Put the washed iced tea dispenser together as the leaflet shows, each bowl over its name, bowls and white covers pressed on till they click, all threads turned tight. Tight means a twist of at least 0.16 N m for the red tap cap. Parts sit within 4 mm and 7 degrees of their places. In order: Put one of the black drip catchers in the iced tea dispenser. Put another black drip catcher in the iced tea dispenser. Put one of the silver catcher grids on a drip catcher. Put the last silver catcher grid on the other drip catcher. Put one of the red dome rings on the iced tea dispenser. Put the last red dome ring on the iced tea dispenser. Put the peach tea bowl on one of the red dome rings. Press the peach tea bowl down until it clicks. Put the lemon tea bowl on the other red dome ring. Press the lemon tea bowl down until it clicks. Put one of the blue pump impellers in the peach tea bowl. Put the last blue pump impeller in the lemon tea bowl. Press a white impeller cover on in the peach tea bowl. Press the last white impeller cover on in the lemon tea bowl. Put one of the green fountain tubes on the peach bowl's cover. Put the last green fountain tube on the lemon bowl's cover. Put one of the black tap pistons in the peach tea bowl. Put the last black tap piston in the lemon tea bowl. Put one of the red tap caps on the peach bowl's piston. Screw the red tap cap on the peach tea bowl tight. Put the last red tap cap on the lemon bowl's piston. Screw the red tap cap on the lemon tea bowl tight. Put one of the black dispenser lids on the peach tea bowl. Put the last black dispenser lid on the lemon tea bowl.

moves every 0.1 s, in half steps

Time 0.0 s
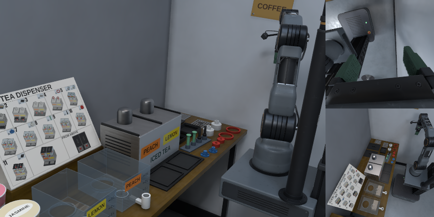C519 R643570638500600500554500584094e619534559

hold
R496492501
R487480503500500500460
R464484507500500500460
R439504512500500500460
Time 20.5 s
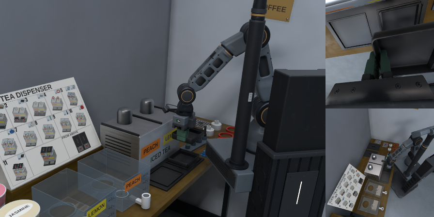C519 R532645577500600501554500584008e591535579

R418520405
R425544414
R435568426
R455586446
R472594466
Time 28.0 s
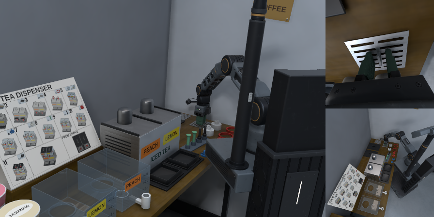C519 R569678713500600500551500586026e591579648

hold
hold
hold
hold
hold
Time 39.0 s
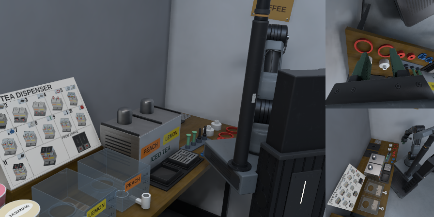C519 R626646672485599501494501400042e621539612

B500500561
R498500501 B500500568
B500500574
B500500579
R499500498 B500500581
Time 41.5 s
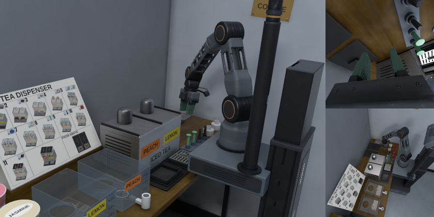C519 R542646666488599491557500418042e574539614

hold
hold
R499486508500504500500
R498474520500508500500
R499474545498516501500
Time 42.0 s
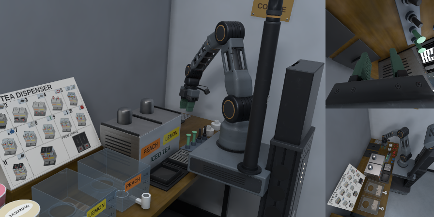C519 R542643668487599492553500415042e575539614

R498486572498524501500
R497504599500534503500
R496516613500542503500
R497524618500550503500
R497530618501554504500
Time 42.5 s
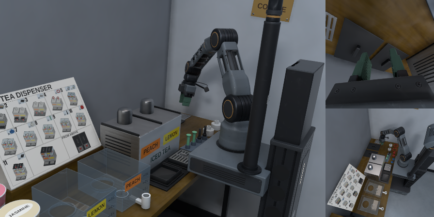C519 R541645696483598496520499402042e572548629

R497532618501556504500
R497532618501556504500
R497532618502556506500
R497534615504554505500
R496540608503550503500
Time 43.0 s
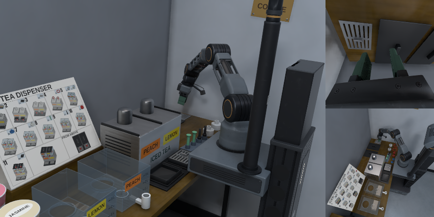C519 R540653726479598506470499404042e571567648

R496548598503542503500
R499554579504534502500
R499556561504528502500
R498552538504520502500
R498542520503512500500
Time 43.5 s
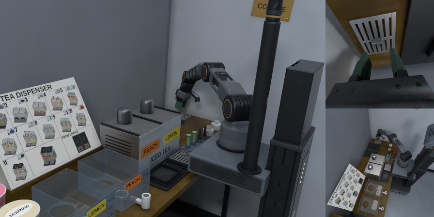C519 R540667742480597512447500415042e569591658

R499524508501506502500
hold
hold
hold
R499520498502498499500
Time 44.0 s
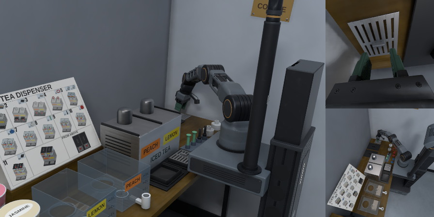C519 R540669743480597513445500416042e569594659

R500540497
R502544499
R500532500
R500516500
hold
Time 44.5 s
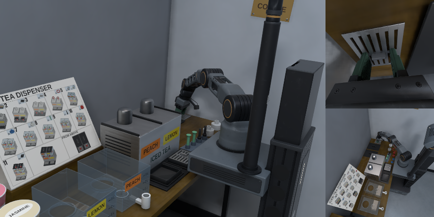C519 R540677743480597513446500416042e569599660

hold
R500500500500500500460
R500500500500500500460
R500500500500500500460
hold
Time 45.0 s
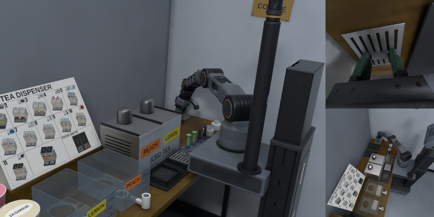C519 R540677743480597513446501416037e569599660

hold
R500500500500500500468
hold
hold
hold
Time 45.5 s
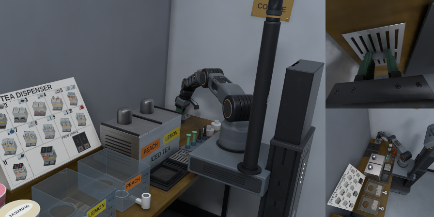C519 R540677743480597513446501416027e569599660

hold
R500482500
R500458500500498500500
R499424493500488500500
R497402481500476500500
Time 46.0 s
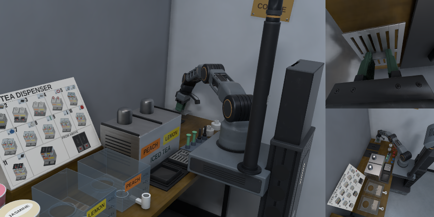C519 R540666742479597512451501413027e569593658

R493390461500462500500
R490394441500450500500
R487408419500440500500
R486426402497434500500
R483444392497432500500
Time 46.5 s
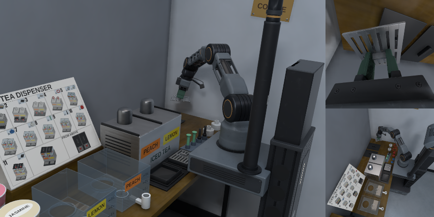C519 R537644725476597503493501400027e570567647

R483460389499430498500
R484470391499430498500
R487474394497430500500
R488474398497430500500
R487476401497428500500
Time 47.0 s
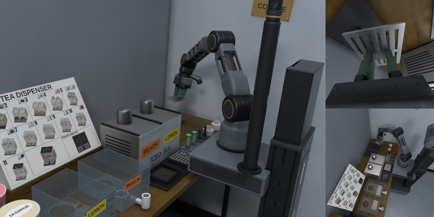C519 R533635695480597487558501419027e570551632

R487476404499428498500
R487478407499430498500
R488478408499430498500
R491478411497430500500
R489478412497430500500
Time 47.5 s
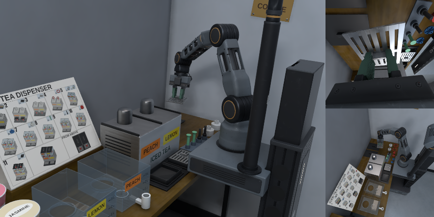C519 R530630671493597478595500469027e570542619

R489478412499428498500
R491478414500428500500
R492478416497430500500
R492478416497430500500
R489478415499430498500
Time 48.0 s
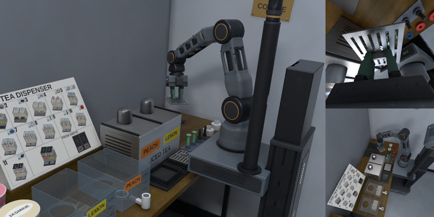C519 R528624649508597478595500532027e572536605

R490478417500430500500
R491480424500436500500
R493488451499458498500
hold
hold
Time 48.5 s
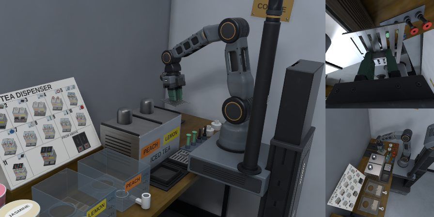C519 R526621636516597482576499565027e575534596

R501498502
R499496493498496501500
R495490465500472500500
R490484435500446500500
R490478417500434500500
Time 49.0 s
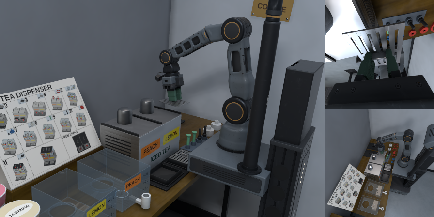C519 R525619629520597486562499579027e577533593

R489476415500432500500
R488476414498430501500
R487476409497430500500
R487476409499430498500
R485476408499430498500
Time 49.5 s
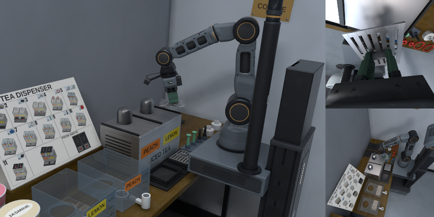C519 R522613604525597502496499600027e585532585

R483474402497432500500
R484474396497432500500
R481478390498432501500
R480488386500434500500
R481512393499440498500
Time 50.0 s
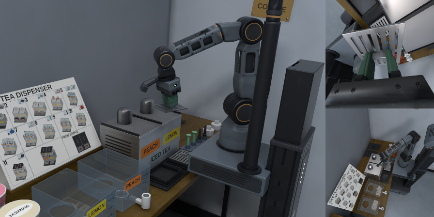C519 R517608576520597516439499580027e586532584

R483538408497446500500
R486570431497452500500
R491596452497458500500
R494616474498472501500
R498622488
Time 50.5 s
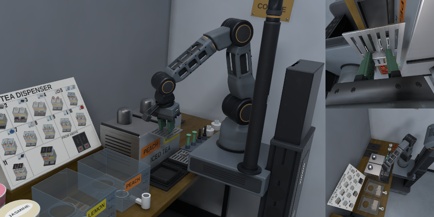C519 R514631562513597521415500553027e574533578

R500624497
R500622500
R501616502500500500500
R501604502
R501580502
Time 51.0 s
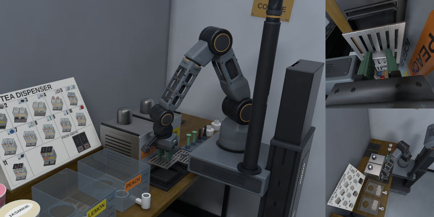C519 R515660562513597521415500553027e554541570

R501554502
R500526500
hold
hold
hold
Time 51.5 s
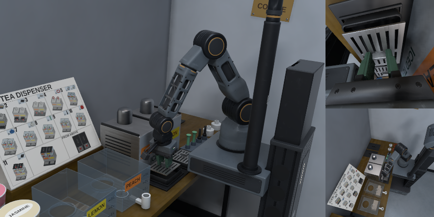C519 R514665561513597521415500553027e548545568

R504510499498500501500
R506520498
R506522498
R502518499
R500514500
